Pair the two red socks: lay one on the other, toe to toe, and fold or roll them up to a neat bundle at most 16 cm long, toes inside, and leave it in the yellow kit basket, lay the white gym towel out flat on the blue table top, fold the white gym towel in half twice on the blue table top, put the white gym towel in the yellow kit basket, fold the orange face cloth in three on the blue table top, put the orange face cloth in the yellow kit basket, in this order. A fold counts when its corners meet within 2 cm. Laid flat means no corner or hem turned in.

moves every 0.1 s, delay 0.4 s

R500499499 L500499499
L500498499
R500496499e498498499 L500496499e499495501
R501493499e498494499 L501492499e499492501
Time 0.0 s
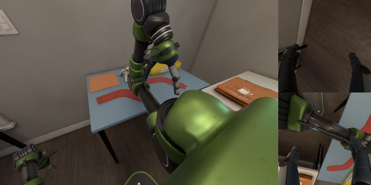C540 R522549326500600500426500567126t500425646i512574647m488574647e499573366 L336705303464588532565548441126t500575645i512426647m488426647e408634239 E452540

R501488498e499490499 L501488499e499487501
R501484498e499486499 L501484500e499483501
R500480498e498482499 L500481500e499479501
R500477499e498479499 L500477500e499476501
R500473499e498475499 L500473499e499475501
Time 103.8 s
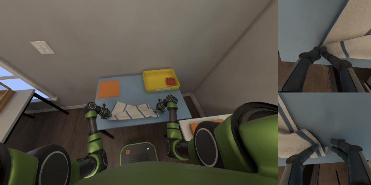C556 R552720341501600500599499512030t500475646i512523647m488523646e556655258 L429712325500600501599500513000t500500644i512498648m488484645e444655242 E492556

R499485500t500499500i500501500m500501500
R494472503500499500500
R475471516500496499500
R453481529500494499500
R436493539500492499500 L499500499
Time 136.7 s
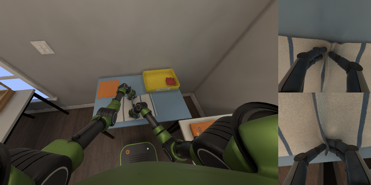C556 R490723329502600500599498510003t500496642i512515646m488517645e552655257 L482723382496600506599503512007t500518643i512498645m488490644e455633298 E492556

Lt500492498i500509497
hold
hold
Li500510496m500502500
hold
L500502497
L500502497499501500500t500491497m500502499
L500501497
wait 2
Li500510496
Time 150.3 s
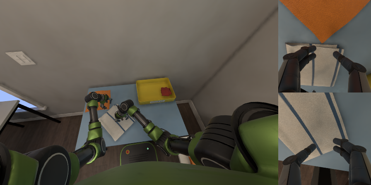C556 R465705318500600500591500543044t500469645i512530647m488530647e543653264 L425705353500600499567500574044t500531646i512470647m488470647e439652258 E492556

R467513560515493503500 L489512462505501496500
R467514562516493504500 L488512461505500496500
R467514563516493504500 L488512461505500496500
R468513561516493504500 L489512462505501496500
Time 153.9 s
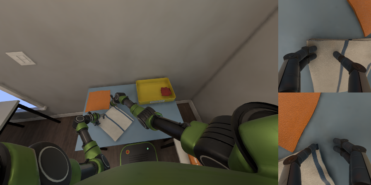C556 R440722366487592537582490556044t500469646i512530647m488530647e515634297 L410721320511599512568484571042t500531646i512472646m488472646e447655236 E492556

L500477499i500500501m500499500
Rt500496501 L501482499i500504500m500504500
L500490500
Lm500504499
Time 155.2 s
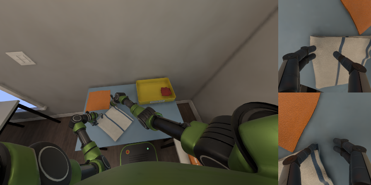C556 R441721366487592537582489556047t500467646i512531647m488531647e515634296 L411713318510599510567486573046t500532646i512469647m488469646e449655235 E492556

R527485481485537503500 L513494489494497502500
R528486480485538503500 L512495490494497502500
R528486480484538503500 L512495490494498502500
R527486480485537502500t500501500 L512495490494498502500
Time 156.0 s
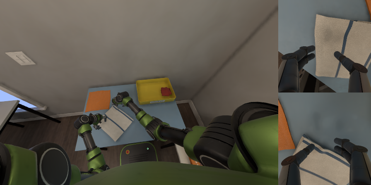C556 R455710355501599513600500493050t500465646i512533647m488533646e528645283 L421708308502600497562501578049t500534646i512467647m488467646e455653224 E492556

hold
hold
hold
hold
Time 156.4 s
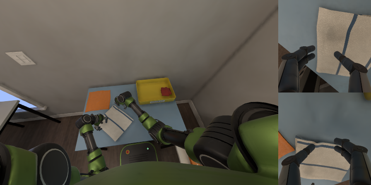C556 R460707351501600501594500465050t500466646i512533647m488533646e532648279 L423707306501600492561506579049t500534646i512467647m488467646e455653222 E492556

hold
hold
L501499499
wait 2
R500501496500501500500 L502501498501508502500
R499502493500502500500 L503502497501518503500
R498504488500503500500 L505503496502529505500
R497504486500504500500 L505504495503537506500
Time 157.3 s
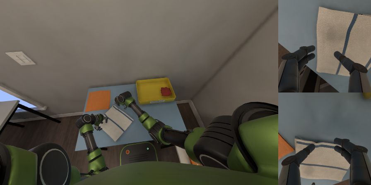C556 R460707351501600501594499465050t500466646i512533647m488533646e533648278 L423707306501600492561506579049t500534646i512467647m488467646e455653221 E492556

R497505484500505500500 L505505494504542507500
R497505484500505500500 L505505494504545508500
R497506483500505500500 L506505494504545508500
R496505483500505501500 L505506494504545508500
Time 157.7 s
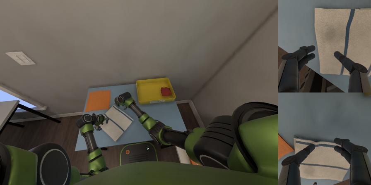C556 R460708348501600501593499462050t500466646i512533647m488533646e533649277 L424708305495600494577508563049t500534646i512467647m488467646e454653221 E492556

R497506484500505501500 L505506494503545507500
R497507486500504501500 L504506494503545507500
R497507488500504500500 L504506495503542507500
R498508490499504500500 L503508495503537505500
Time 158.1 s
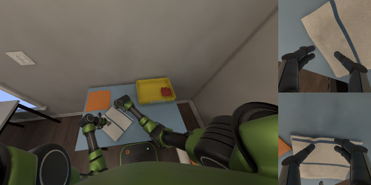C556 R458710343501600500590499457050t500466646i512533647m488533646e534650273 L425710304485599504598514517049t500534646i512467647m488467646e454653220 E492556

R499512491 L502513496504525498500
R499519491 L501519496504514489500
R500524493 L500524498504506482500
R500526496 L499525499503502480500
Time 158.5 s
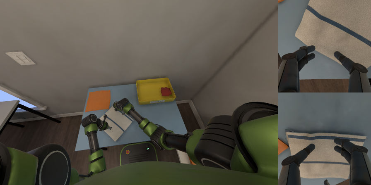C556 R457712339501600500588499453050t500466646i512533647m488533646e535651271 L426712302482597516593522472049t500534646i512467647m488467646e454653219 E492556

R500518499 L499518499502500486500
R500509499
R501503499
Rt500499500 L501503499500500500500t500501500
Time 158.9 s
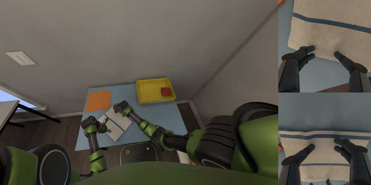C556 R456718336501600499587499451050t500466646i512533647m488533646e535651271 L427718302495597523586516452049t500534646i512467647m488467646e455653221 E492556

Lm500500501
hold
Lt500502501m500501501
Rt500505500i500495500m500495500 Lt500496501i500505500m500505501
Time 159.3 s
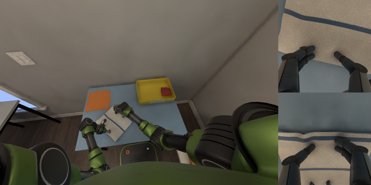C556 R456722337501600500587499451050t500466645i512533646m488533646e534651271 L427722302507596525587506452049t500533645i512467647m488467646e454654225 E492556

L501502499m500505500
Lt500495500i500505500
Rt500505500i500495500m500495500 Lt500494500i500505500m500505500
Rt500505500 Li500505500m500505500
Ri500500501m500495500 Lt500494500i500505500
Rt500505500 Lt500494500i500505500
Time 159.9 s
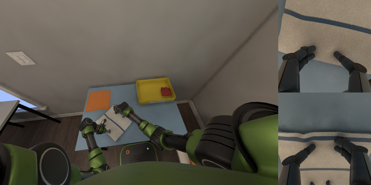C556 R456722337501600499587499451046t500469645i512532646m488532646e534651272 L427722302508596525587506452046t500532646i512471647m488467647e454654225 E492556

Rt500505500m500495500 Lt500494500i500505500m500505500
Rt500505500m500495500 Lt500494500i500505500m500506500
Rt500505500m500499500 Lt500493500i500505500
Rt500505500 Lt500493499i500505500m500501500
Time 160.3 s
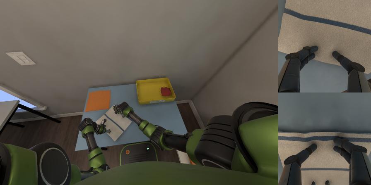C556 R456722337501600499587499451042t500472645i512532647m488530647e534651272 L427722302508596525587506452040t500528646i512476647m488467647e454654225 E492556

Rt500506500 Lt500493499i500505500
Rt500506500 Lt500493499i500505500
Rt500506500i500499500m500499500 Li500505500
Rt500507500 Lt500495500i500506500m500501500
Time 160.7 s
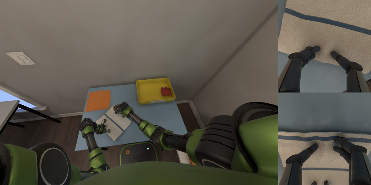C556 R456722337501600499587499451038t500475646i512532647m488530647e534651272 L427722302507596525587506452032t500523646i512481647m488468647e454654225 E492556

Rt500507499 Lt500495500i500506500
Rt500505498i500496499m500497499 Lt500494500i500507499
Rt500509496i500491498m500492498 Lt500499499i500508499
Rt500513495i500488498m500488498 Li500508499
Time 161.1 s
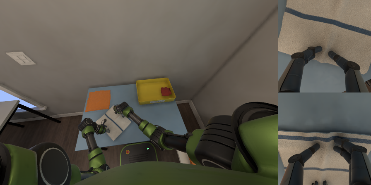C556 R456722337501600499587499451035t500480646i512533647m488530647e534651272 L427722302507596525587506452024t500517646i512485647m488467647e454654225 E492556

Rt500512495i500488498 Li500508499
Rm500491499 Lt500493498i500505497m500503499
Rt500506498i500492499m500492499 Lt500488496i500508496m500507499
Ri500493499 Lt500484494i500510494m500510498
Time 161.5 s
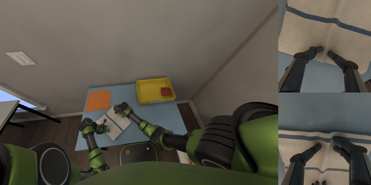C556 R456722337501600499587499451029t500485645i512531646m488529646e534651272 L427722302508596526587506452020t500516646i512489648m488468647e454654225 E492556

Ri500493499m500493499 Lm500508499
Rt500505499i500493499
Rm500493499 Li500510496
Lt500490496
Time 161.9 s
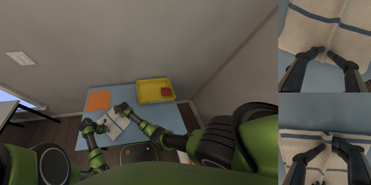C556 R456722336501600499587499451011t500495641i512523645m488522645e534651271 L427722302508596526587506452015t500514645i512492647m488470646e454654225 E492556

Rt500506498i500493499
Rm500492498
Ri500492498 Lt500490496i500511496m500504500
hold
R500503500t500506497
Lt500490496
Lm500504499
hold
Li500512495
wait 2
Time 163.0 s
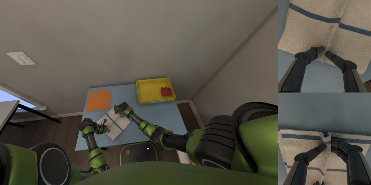C556 R456722336501600499587499451007t500496642i512521645m488520646e534651272 L427722302507596526587506452008t500509644i512492647m488476645e454654225 E492556

R500502500
R500501500 L500501500
L500500500
R501500500 Lt500489496
L500500499
hold
Rm500492498 Lt500489495i500513495m500504499
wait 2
R503493500 L503493499501500502500m500503500
R505486500 L505486500502500504500
R507479500 L508479500504500505500
R508478500t500507497 L509477499504499506500t500489495i500514495m500502500
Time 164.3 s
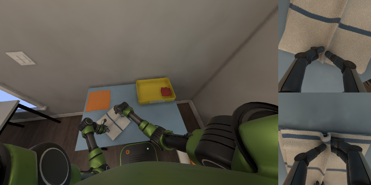C556 R456722336501600499587499451006t500496642i512520645m488519646e534651271 L427722302508596525587506452007t500509644i512491647m488478645e454654225 E492556

R506483499i500494499m500494498 L507483499
L504491499502500502500
Lt500489495m500502499
R501499500 Li500515494
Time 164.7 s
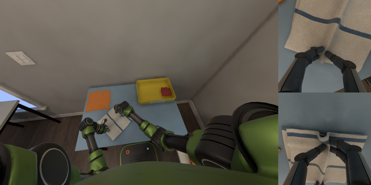C556 R458716336501600499587499451004t500497642i512519645m488517645e537651269 L429716302503596529587512452006t500508644i512491647m488479645e456653220 E492556

Rt500507497i500494498m500493498
hold
hold
R507494498501501500500i500493498 L508494499493496509500
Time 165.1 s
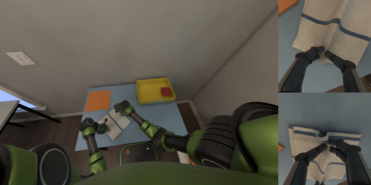C556 R459714336501600499587499451004t500497642i512518645m488517645e537652269 L430714302501595530587514452005t500508644i512491648m488480645e457652219 E492556

R515489498 L517489499486493517500t500488495
R525481498 L529481499484492523500
R534475497500501501500 L537476498487494523500
R541471496500502501500t500508497 L543472496494496512500m500502500
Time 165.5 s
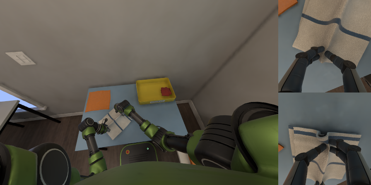C556 R459714336501600499587499451004t500497643i512518645m488517645e537652269 L430714302501595530587514453005t500508644i512492648m488481644e457652219 E492556

R545469496500503500500 L546469495499497499500
R547468496500503500500 L547468494502497490500
R547468496500503499500m500492498 L547468494502497487500
R547468495500503499500t500508496 L547469494502497486500t500488495i500516494
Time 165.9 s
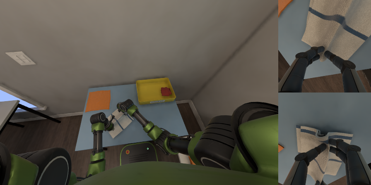C556 R468708335500600500586500449004t500497643i512518645m488517645e542653265 L439708301474596513585529456004t500507644i512491648m488481644e450652216 E492556

R547469495500503499500i500492498 L546469494503498486500
R542473496500503499500 L541472495503498487500
R535477496 L534477495503499489500m500502499
R522485497500502500500 L522485497t500487494
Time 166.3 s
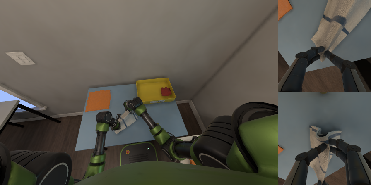C556 R485695334500600500584501446003t500497643i512518646m488517646e552655257 L457696300484598514590520460004t500507645i512492648m488482645e444652214 E492556

L511493498501500496500i500517493
Lm500502500
R500499500500500499500
hold
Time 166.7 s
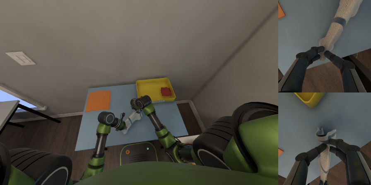C556 R498687333500600501583501443003t500497643i512518646m488517646e555655252 L469688298496598517592510462003t500507645i512492648m488482644e441651213 E492556

hold
hold
hold
hold
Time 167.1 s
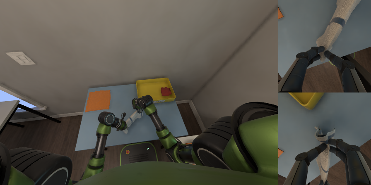C556 R499687333500600500582500443003t500497643i512518646m488517646e556655251 L470687298497598517592509462003t500507645i512492649m488483644e441651213 E492556

hold
hold
R491506506 L492505506
R482513514 L482512514
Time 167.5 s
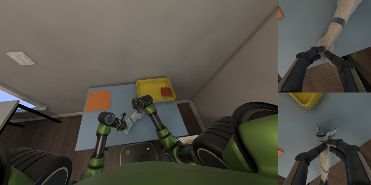C556 R498687333500600500582500443003t500497643i512518646m488517646e555655252 L470687298497598517592509462003t500507645i512492649m488483644e441651213 E492556

R474519520 L474518521
R471522524499500501500 L470521524
R468523525 L468523525
R467523526 L467524526500500500500
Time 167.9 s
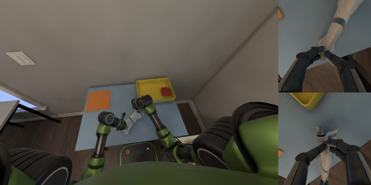C556 R497688334500600501582500443003t500497643i512518646m488517646e555655252 L469688299497598517592509462003t500507645i512492649m488483644e441651213 E492556

R465524527 L465525527
R464525528 L464525528
R463525529 L463525529
R463525529 L463525529
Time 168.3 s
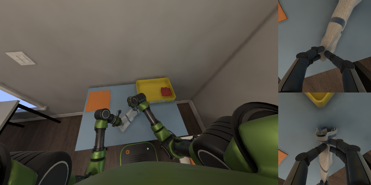C556 R487696342500600499582500443003t500497643i512518646m488517646e550654261 L458695308498599517592508462003t500507645i512492649m488483644e446653219 E492556

R466524527 L466524527500500500500
R470523524 L470523524499500500500
R475521520 L474522520497500500500
R479520517 L478521517495500500500
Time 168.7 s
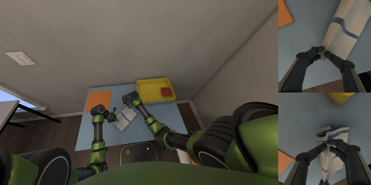C556 R474705353500600499582499443003t500497643i512518646m488517646e541652272 L446705318498599517592508462003t500507645i512491649m488483644e447654229 E492556

R481520514t500509496 L481520516494500500500
R483518513 L483518514495500500500
R489512509 L489512509
R495505504501500500500m500491497
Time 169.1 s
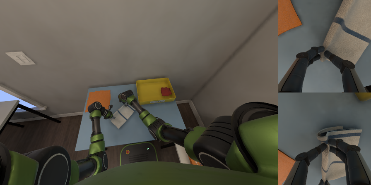C556 R464713361500600499582499443003t500497643i512518646m488517646e532647282 L436713326499599514592506462003t500507645i512491649m488483645e445655240 E492556

L499501500
R501500499
Ri500492497
hold
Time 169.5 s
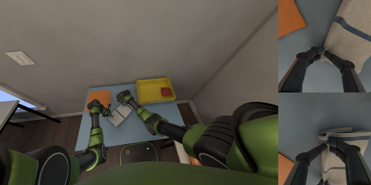C556 R459719365500600499582500443003t500497644i512518646m488517646e526642289 L431719330499600509592504462003t500507645i512491649m488483645e442654250 E492556

R499500501t500506497i500494498m500493498 L499500501499500500500t500491496i500514494m500501500
R497499503t500492500i500501499m500501499 L497499502t500504499i500500497m500495501
R495499504t500477502i500509500m500510500 L495499504t500519501i500485498m500490502
R494498505t500473502i500512501m500513501 L493498505t500524501i500480498m500488502
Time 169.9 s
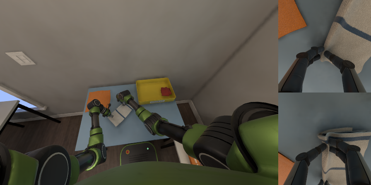C556 R458719365500600500582500443003t500497644i512518646m488517646e525642290 L430719331499600509592504462003t500507645i512491649m488483645e441654251 E492556

R493497505t500478501i500513501m500513501 L493498506t500524501i500479499
R493497505t500489500i500510501m500507501 L494497505t500517499i500488499
R494497505t500497500i500505500 L494497505t500511499i500495500
R494497505i500501500 L494497505t500505499
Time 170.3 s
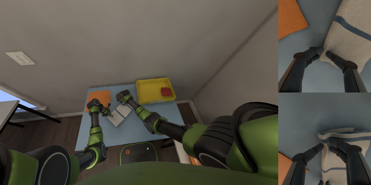C556 R457719367500600500582500443027t500479645i512524646m488524646e524640291 L429719332499600508592504462025t500520645i512481647m488475646e441653253 E492556

R494497505i500498500m500499500 L493497505t500497500
R494498505 L493498505t500494501
R495497505 L495498504
R497498502
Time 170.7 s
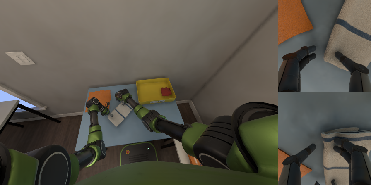C556 R455718369500600500582500443046t500469646i512532646m488531647e521638294 L426718334499600508592504462051t500538645i512470647m488470647e439653255 E492556

hold
Lt500499500
hold
hold
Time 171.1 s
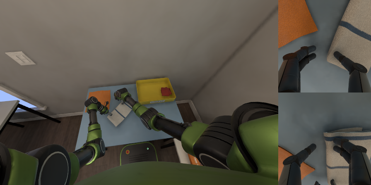C556 R453718370500600500582500443044t500469646i512531647m488530647e520636296 L424718335499600508592504462045t500532646i512469647m488470647e439653257 E492556

hold
R501488500 L501488499508500501500
R501477500 L501477498515500502500
R501468499 L501469496520500503500
R502469498 L501469496520500503500
R502478498 L501478497515500502500
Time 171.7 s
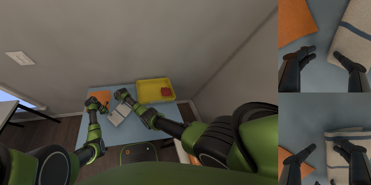C556 R453717370500600500582500443044t500469646i512530647m488530647e519636296 L424717336499599510592505462044t500531646i512469647m488470647e439653256 E492556

hold
R501496500
hold
hold
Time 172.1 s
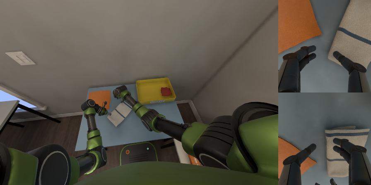C556 R452708371500600500582500443044t500469646i512530647m488530647e521638294 L424708335497595530592515464044t500531646i512470647m488470647e442654247 E492556

R501499499
R505500497 L507499498499495500500t500508500i500492500m500492500
R512503496498499500500 L516501497497486498500t500516500i500484500m500483500
R521506493497498500500 L529503497495475497500t500517500i500483500m500483500
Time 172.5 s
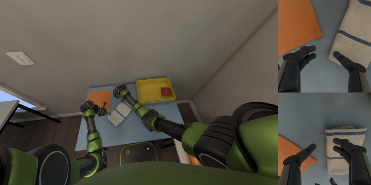C556 R453706370500600500582500443044t500469646i512530647m488530647e521638294 L424706335496594534592517464044t500531646i512470647m488470647e444655243 E492556

R529509491495497499500 L541505496494465495500
R534511489495497499500 L549506495492459494500
R537512489494497499500 L552506495492455492500
R538512488494497499500 L553507495492454492500
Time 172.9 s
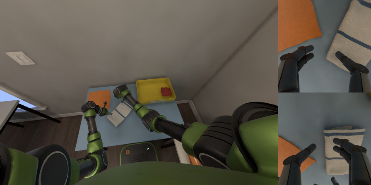C556 R456707370500600498583499444044t500469646i512530647m488530647e523639293 L428707335493595530596514477070t500544646i512457647m488457647e445655241 E492556

R538512488494497499500 L553507495492453492500
R537512488494496498500 L553507495492454492500
R537512489494496498500 L553506495493454492500
R534511489494497498500 L548506495494458493500
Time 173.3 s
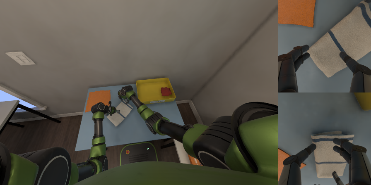C556 R466711366501600493585495447044t500469646i512530647m488530647e528642291 L442709334488598517598508520080t500549646i512452647m488452647e446655236 E492556

R528509491495498499500 L540505496495465494500
R520506493 L528503497496475495500
R511503496498499500500 L516502498498486497500
hold
